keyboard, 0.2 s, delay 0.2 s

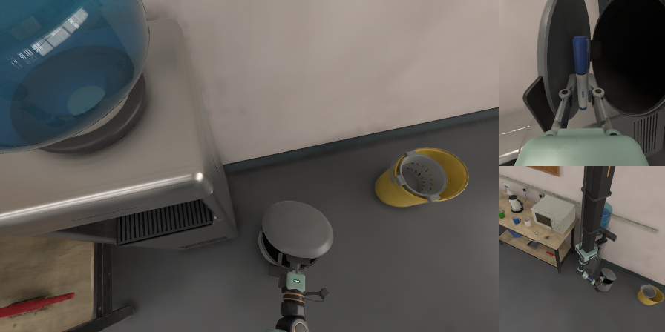R 157 832 22, 17 30 94, -5 95 -30, 15. Base. Camera 1269, 0 93 36, 100 0 0

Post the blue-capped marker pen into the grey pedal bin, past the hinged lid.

> a2 f10 s6 k6 j1 x14
